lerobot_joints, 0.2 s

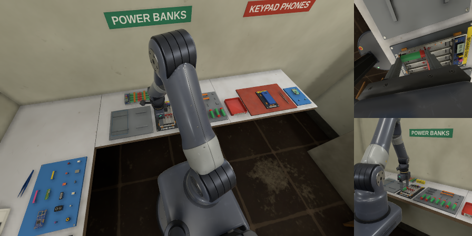R joints -11 48 95 -1 38 -72, 483 81 827, 0 -1 -100, 99 -11 0, 64. Torso joints 512. Base. Camera 9 132 1525, 53 -17 -83, -31 -95 0
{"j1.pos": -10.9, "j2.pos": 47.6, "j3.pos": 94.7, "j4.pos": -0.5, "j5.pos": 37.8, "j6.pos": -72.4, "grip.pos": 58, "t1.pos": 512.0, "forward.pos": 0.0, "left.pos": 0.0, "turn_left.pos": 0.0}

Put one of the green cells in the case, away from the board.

{"j1.pos": -10.9, "j2.pos": 48.7, "j3.pos": 94.3, "j4.pos": -0.5, "j5.pos": 37.2, "j6.pos": -72.4, "grip.pos": 51, "t1.pos": 511.9, "forward.pos": -0.1, "left.pos": -0.1, "turn_left.pos": 0.0}
